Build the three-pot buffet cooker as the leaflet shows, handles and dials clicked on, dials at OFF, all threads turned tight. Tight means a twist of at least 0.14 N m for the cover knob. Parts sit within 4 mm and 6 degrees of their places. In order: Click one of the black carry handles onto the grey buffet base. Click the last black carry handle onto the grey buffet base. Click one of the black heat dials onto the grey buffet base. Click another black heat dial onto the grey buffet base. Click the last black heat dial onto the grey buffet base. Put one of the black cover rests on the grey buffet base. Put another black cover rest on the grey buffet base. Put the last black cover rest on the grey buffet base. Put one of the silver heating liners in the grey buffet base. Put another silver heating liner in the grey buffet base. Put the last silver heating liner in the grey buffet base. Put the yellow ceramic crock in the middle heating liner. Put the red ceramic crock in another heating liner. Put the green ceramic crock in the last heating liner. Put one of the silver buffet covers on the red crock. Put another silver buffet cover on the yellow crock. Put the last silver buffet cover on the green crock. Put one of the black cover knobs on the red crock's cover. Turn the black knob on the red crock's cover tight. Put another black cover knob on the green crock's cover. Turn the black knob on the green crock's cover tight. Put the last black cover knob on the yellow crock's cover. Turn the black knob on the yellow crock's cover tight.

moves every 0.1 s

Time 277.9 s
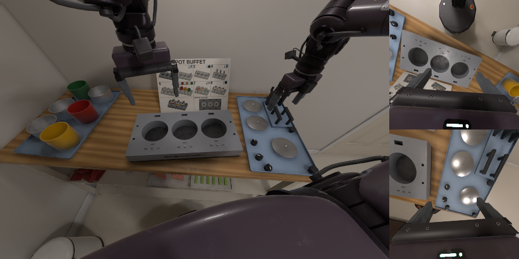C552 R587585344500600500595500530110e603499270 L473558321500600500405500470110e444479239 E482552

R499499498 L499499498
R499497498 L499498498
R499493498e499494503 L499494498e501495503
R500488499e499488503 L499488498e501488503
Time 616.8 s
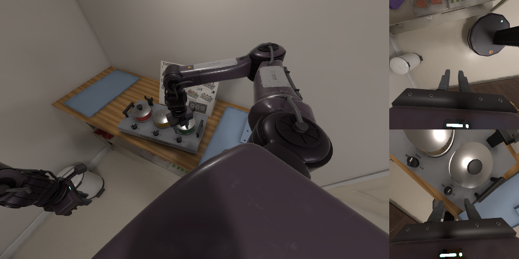C555 R485637342500600500588500547050e556550343 L399639262500600500575500433020e384540195 E455555

R501521499e498522500 L501521498e500522502
R501516498e498518500 L501516498e501518501
R502511498e498516501 L501511499e500516501
R501504499 L500504499
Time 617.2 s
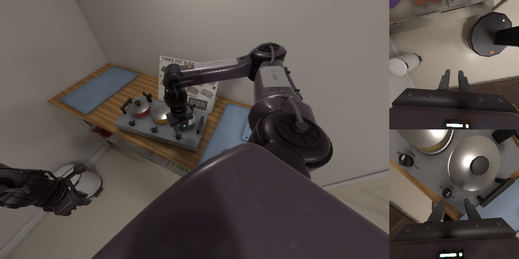C555 R485636342500600500588500547050e556550343 L399638262500600500575500433020e384540195 E455555

hold
hold
hold
L501500499
R500499499 L501499499
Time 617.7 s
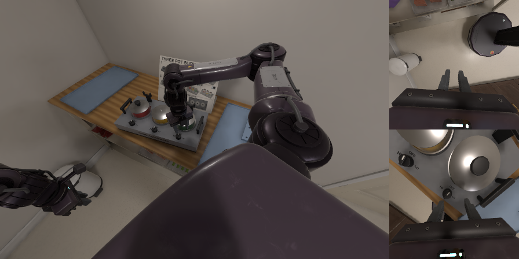C555 R485636342500600500588500547050e556551343 L399638262500600500575500433020e384541195 E455555

R501494499e497495501 L501494499e500494502
R501486499e498486501 L501486499e500486502
R501480499e497481501 L501481499e500481502
R501481498e497482501 L500481499e500482503
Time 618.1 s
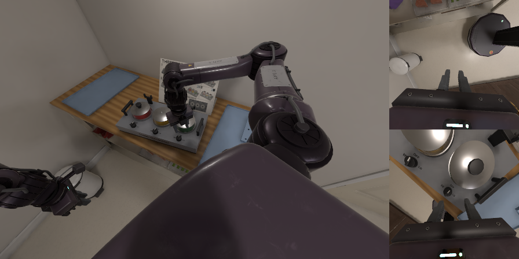C555 R485635342500600500588500547050e556551343 L399637262500600500575500433020e384541195 E455555

R500487498e497487501 L500486499e500487503
R500495499
hold
hold
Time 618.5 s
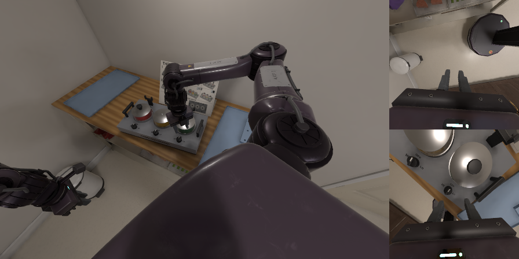C555 R485636342500600500588500547050e556550343 L399637262500600500575500433020e384540195 E455555

hold
hold
R507499506e502496500
R514499516500499500500e509492499
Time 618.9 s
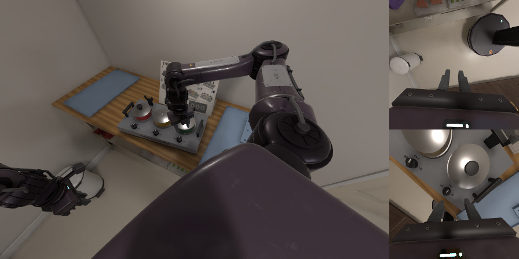C555 R487636344500600500588500547050e557550343 L399637262500600500575500433020e384540195 E455555

R523500527500497500500e516489495
R531501535500496500500e520492493
R538502540500496500500
R543504542500496500500
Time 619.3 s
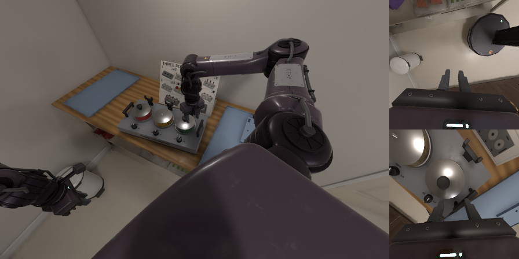C555 R501637361500600500585500552050e567547340 L399637262500600500575500433020e384540195 E455555

R545505541500496500500
R546507539501496500500
R547508535501496500500 L500500498
R550508532501496500500
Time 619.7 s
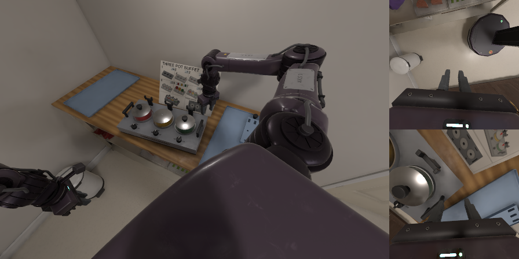C555 R522641378500600500582500558050e576549335 L399637262500600500575500433020e384540194 E455555

R552509530501496500500
R553510527500495500500
R555510523500495499500
R556510521501496499500
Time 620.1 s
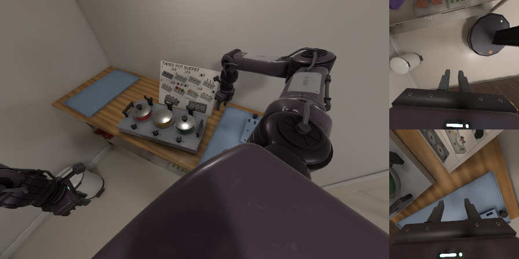C555 R546646390500600499577500563050e582550331 L399637262500600500575500433020e384540194 E455555

R558509517501496500500
R558508514501495500500
R560508510501496500500
R560509507500496500500
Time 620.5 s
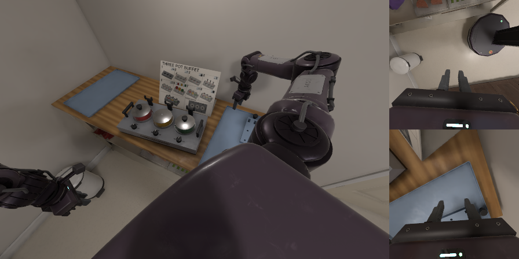C555 R573650396499600500573501568050e585551329 L399637261500600500575500433020e384540194 E455555

R560510504500496499500
R557512501501496499500
R553514499501496500500
R548516498501497500500
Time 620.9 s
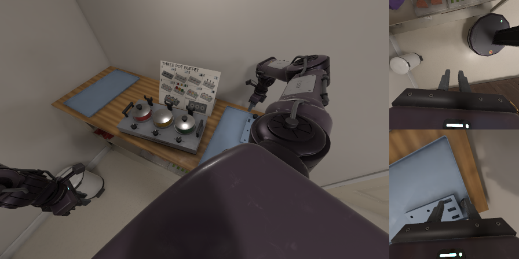C555 R598656397499600500569500573050e583553330 L399637261500600500575500433020e383540194 E455555

R538517497501498500500
R528517497500498500500
R517515497
R507512497
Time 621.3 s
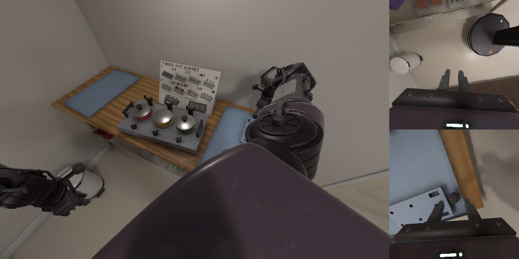C556 R609664397499600499567501574050e577560333 L399637261500600500575500433020e383540194 E455555

R502506497501500499500
hold
R500498498
hold
hold
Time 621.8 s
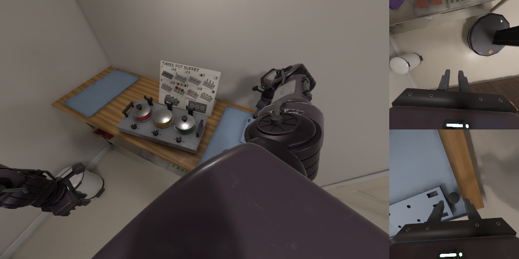C555 R609665397500600500567500574050e578561333 L399637261500600500575500433020e383540194 E455555

hold
hold
R499498497
hold
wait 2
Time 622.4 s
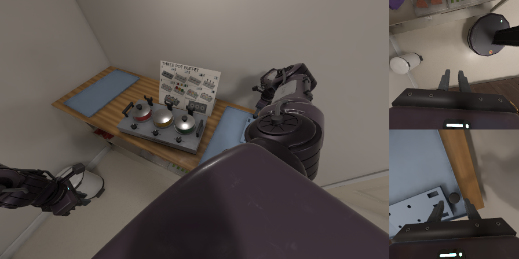C555 R609665396500600500567500574050e578561332 L399637261500600500575500433020e383540194 E455555

R500507499500499500500
R500515499500498500500e491512502
R500515498e492514501
R500511498e493514500
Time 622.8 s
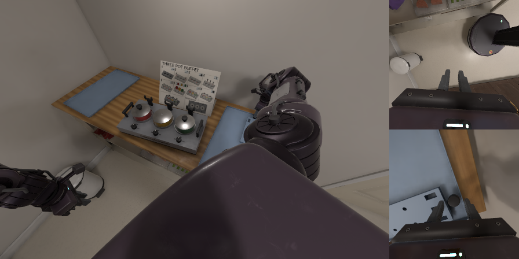C555 R609670397500600500566500576050e576565333 L399637261500600500575500433020e383540194 E455555

R500509497e495511500
R499505498
R500502498
hold
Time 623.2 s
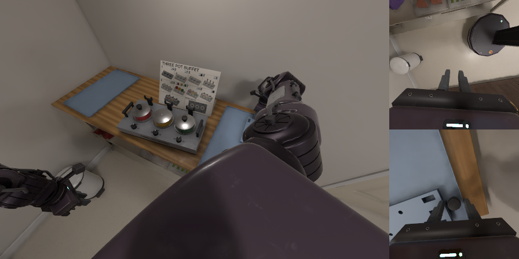C555 R609674397500600500565500576050e574568333 L399637261500600500575500433020e383540194 E455555

hold
R499498498500500500460
R499498498500500500460
R500499498500500500460
hold
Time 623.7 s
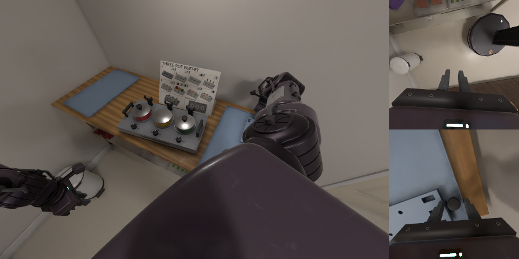C555 R609674397500600500566500576050e574568333 L399637261500600500575500433020e383540194 E455555

hold
R499498498501500500460
R499498498501500500490
R500498498500500500490
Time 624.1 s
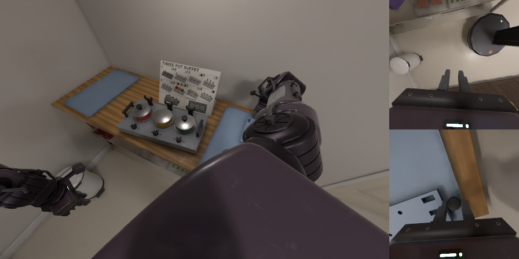C555 R609674397500600500565500576032e575567333 L399637261500600500575500433020e383540194 E455555

R500497498500500500490
R500490498
R500482498
R500477498
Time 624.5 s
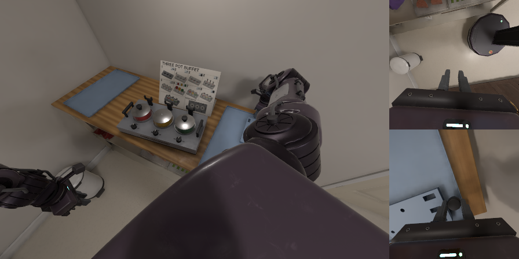C556 R609670397500600500566500576032e576564332 L399637261500600500575500433020e383540194 E455555

R499475498
R499479497
R499485497
R500492498
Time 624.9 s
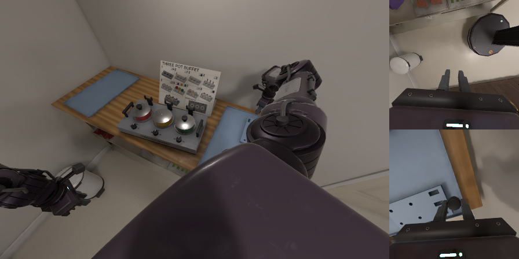C555 R609662397500600500565500576031e579558332 L399637261500600500575500433020e383540194 E455555

hold
hold
R492497497500494500500
R483494496500487500500
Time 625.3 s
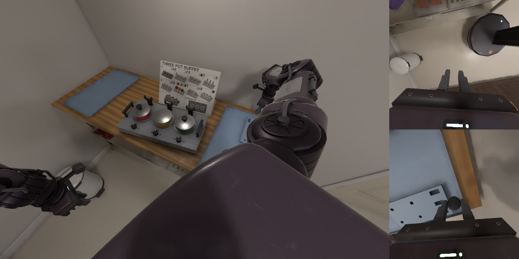C556 R608661396500600500563500578031e580557331 L399637261500600500575500433020e383540194 E455555

R473490495500480500500
R464488493500474500500
R457487492500468500500
R453486492500465500500
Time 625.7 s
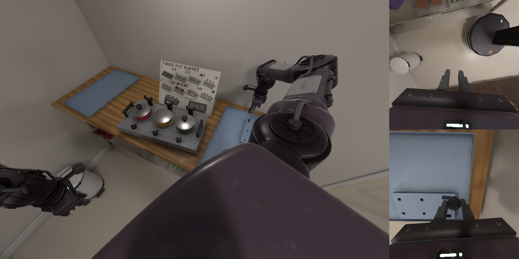C555 R593657394500600500528500596031e586552327 L399637261500600500575500433020e383540194 E455555

R452485492500464501500
R452486493500464501500
R452486493500464500500
R452486492500463500500
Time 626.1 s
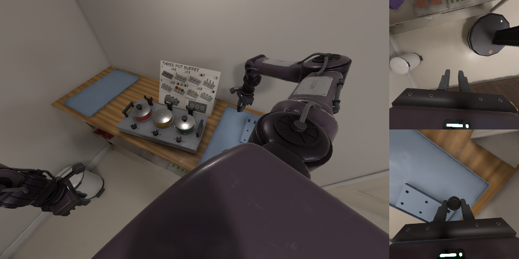C555 R571650392500600500472500596031e588550326 L399637262500600500575500433020e383540194 E455555

R452486492500463500500
R452486492500464500500
R452486492500464500500
R453486492500464500500
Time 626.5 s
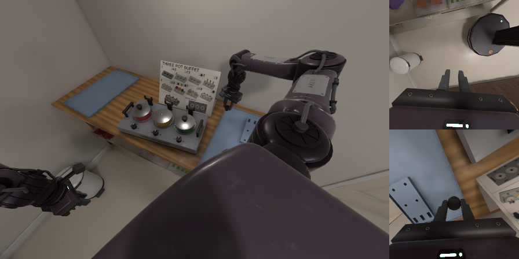C555 R550645389500600501424500565031e585550329 L399637262500600500575500433020e384540194 E455555

R452486493499464500500e480496516
R452486493500464500500e477495516
R452486492500464500500e476494515
R453487492500464500500e474494515
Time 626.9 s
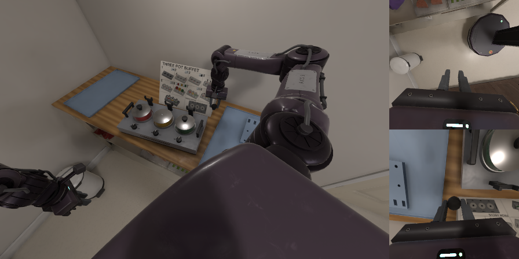C555 R528640386500600500401500514031e577549335 L399638261500600500575500433020e384540194 E455555

R453487492500464500500
R453487492500464500500
R451487492500464501500e464490514
R452487493500464501500e463486512
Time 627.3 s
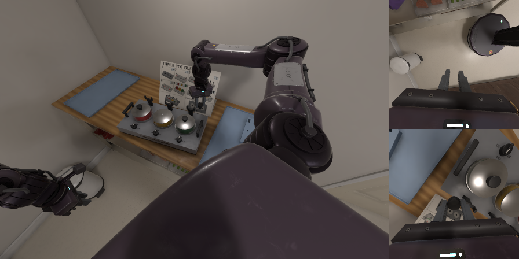C556 R507634383500600500409500459031e564546341 L399638261500600500575500433020e384541195 E455555

R453488493500464500500e460483510
R453487492500464500500e456484508
R452488492500464500500e454487506
R453492492500464500500e454491503
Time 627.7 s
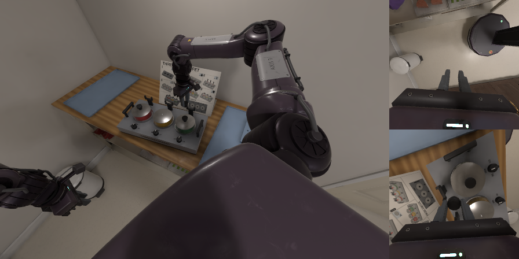C555 R485629381500600500446500416031e546538344 L399637261500600500575500433020e384540194 E455555

R453494492501464501500
R454496493501464501500
R457500493500467500500
R461504493500470500500
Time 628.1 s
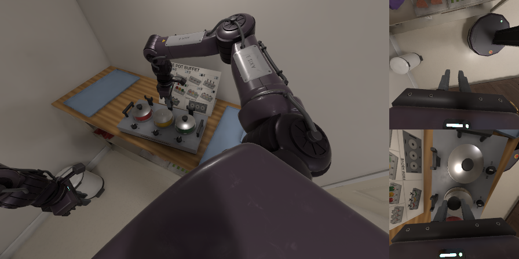C555 R465627378500600500497500400031e527535343 L400637261500600500575500433020e384540194 E455555

R468508494500475500500
R476511495500481500500
R485512497501488501500
R493511498501493501500
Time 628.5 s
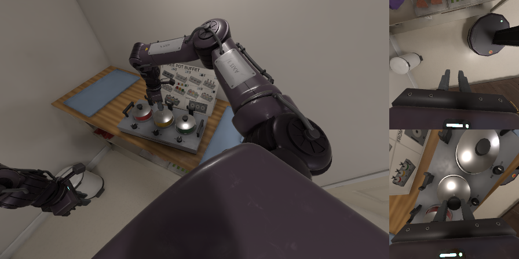C555 R453632377500600500527500404031e515538341 L400637261500600500575500433020e385540194 E455555

R499506499
hold
hold
hold
hold
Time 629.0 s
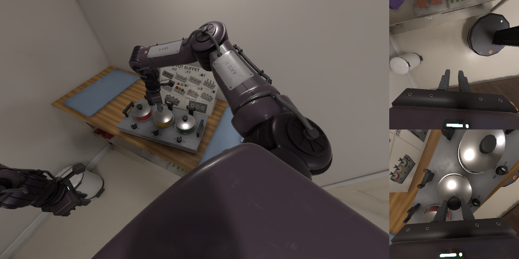C555 R452634377500600500530500405031e514539340 L400637261500600500575500433020e384540194 E455555

R502499498
R503499499
hold
hold
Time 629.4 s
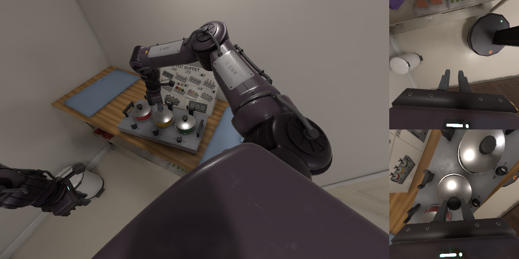C555 R453634377500600500530500405031e514538341 L400637261500600500575500433020e384540194 E455555

hold
R502506498
R502513498
R502513499
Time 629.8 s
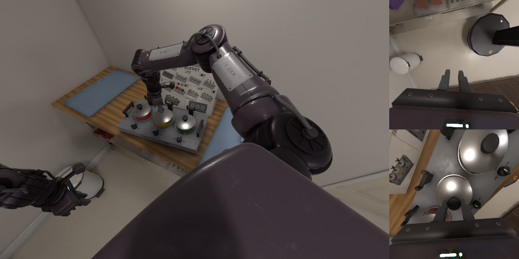C555 R453638377500600500530500404031e514540341 L400637261500600500575500433020e384540194 E455555

R501509499
R501508499
R501507499
hold
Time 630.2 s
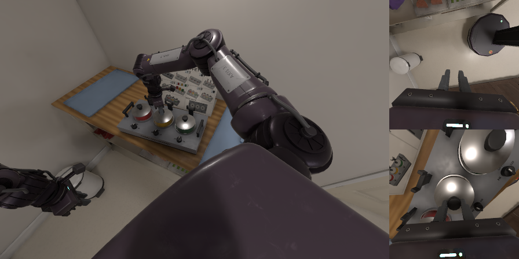C555 R453642377500600500530500405031e513542340 L400637261500600500575500433020e384540194 E455555

hold
hold
R502500498
R501500498500502500500
R501500499500514500500
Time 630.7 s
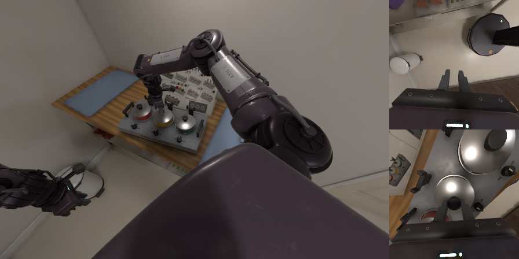C555 R453642377500600500528500404031e513543341 L400637261500600500575500433020e384540194 E455555

R501501499500527500500
R502501499500540500500
R502501499500548500500
R502501499499552500500
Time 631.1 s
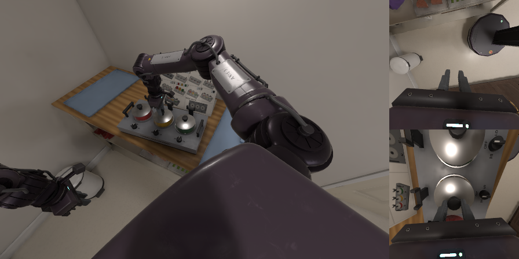C555 R453642377500600500472500404031e514546341 L400637261500600500575500433020e384540195 E455555

R502501499500553500500
R502501499500553500500
R502501499500552500500e495508498
R502501499500552500500e493501498
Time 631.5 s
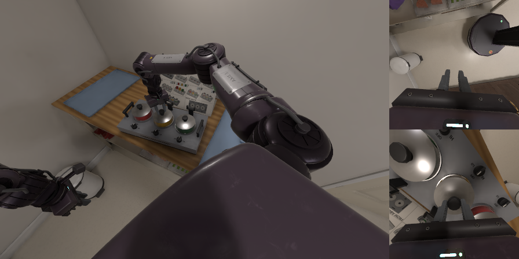C555 R453642377500600500411500454031e514550341 L400637261500600500575500433020e384540194 E455555

R502501499500553500500
R502501499500553500500e495503498
R502501498500552500500e495500498
R501501498500552500500e494502498
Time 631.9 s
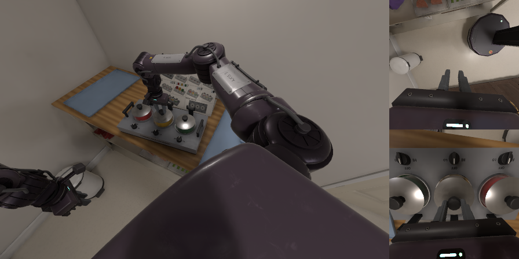C555 R453642377500600500406500533031e514550341 L400637261500600500575500433020e384540195 E455555

R501501499500553500500e494502497
R501501498500552500500
R501501498500552500500e496503497
R501501498500552500500e495499497
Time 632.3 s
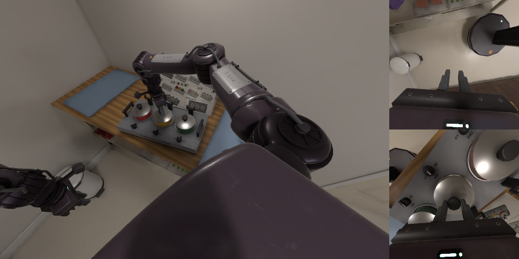C555 R453642377500600500459500591031e514550341 L400637262500600500575500433020e384540194 E455555

R501502498500552500500e494501498
R501501498500552500500e496502497
R501502498500553500500e496502497
R501502498500552500500e495502498
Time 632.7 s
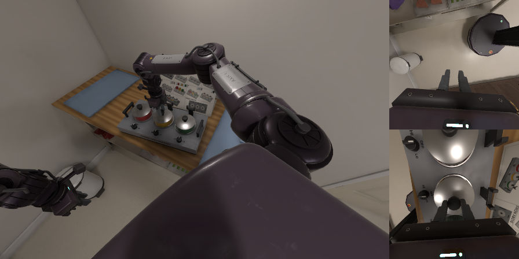C555 R453642377500600500538500592031e514550341 L399637262500600500575500433020e384540195 E455555

R501502498500552500500e495501498
R501502498500551500500
R501502499500548500500
R501502499500537500500
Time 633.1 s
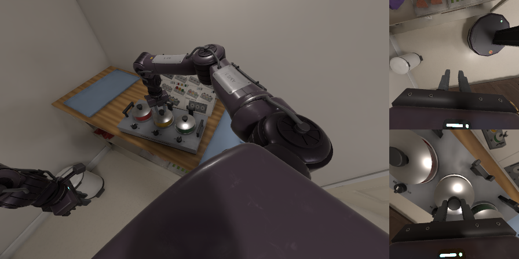C555 R453642377500600500592500539031e514552341 L399637262500600500575500433020e384540195 E455555

R501502498500525500512
R501502499500513500500e494501498
hold
hold
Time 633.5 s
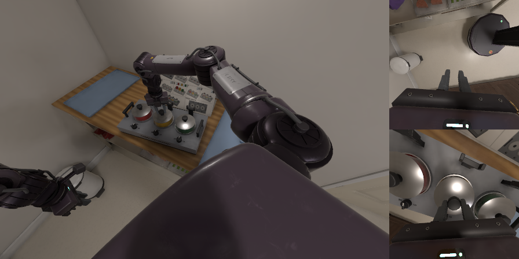C555 R453642377500600500599500516031e514552342 L399637262500600500575500433020e384540195 E455555

hold
hold
R501498498
hold
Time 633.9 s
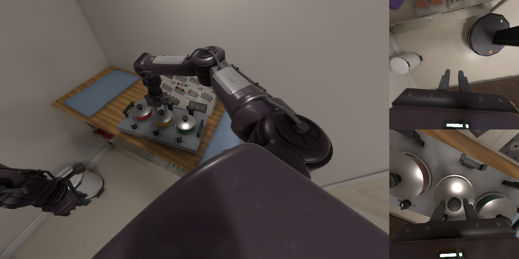C556 R453643377500600500599500517043e515552341 L400637261500600500575500433020e384540194 E455555

hold
hold
hold
R501499499500486500500
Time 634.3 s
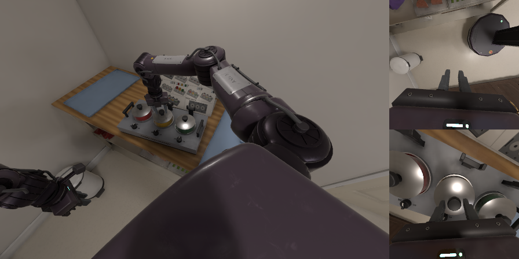C555 R453643377500600500599500517043e515552341 L400637261500600500575500433020e384540194 E455555

R501499499500471500500
R501499498500460500500
R502500498501452500500
R502499498501449500500e494491499
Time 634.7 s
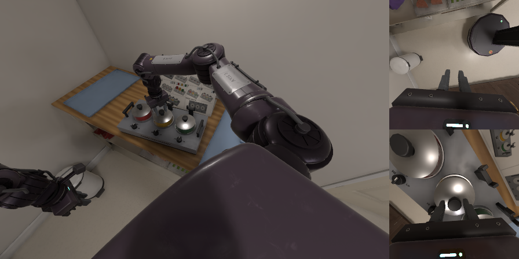C555 R453643377500600500573500569043e514550341 L400637261500600500575500433020e384540194 E455555

R502499499500448500500
R501499499500448500500
R501500499500448500500
R501499498500448500500e490490495
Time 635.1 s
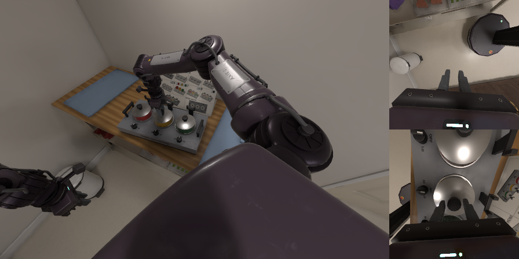C555 R453643377500600500501500600043e513545341 L400637261500600500575500433020e384540194 E455555

R501499498500448500500e492494497
R501499499500448500500
R502500499500448500500e495502499
R501499499500448500500e495504499
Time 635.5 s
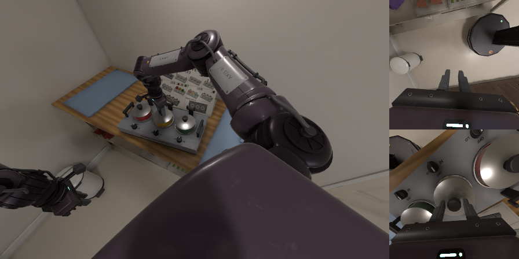C555 R453643377500600500428500569043e512543340 L400638261500600500575500433020e384540194 E455555

R502500499500448500500e496506499
R501499499500448500500
R501499499500448500500e494503498
R501499499500448501500
